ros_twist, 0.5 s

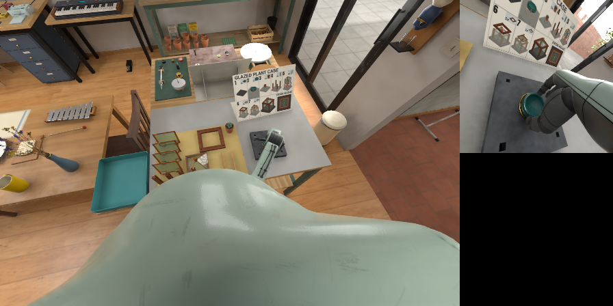R 558 -373 51, 2 -2 -100, 81 -58 3, 36, tips 20 25 149, 19 108 151, 8 54 76, -14 51 68. Camera 92 -14 934, 45 -11 -89, -23 -97 0

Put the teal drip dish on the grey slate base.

twist: {linear: {x: 0.000, y: 0.000, z: 0.000}, angular: {x: 0.00, y: 0.00, z: 0.00}}
gripper: {position: 0.042}
thumb: {thumb_x: -0.001, thumb_y: -0.026, thumb_z: 0.003}
index: {index_x: -0.001, index_y: 0.025, index_z: -0.001}
middle: {middle_x: 0.000, middle_y: 0.000, middle_z: 0.000}
ring: {ring_x: 0.000, ring_y: 0.000, ring_z: 0.000}
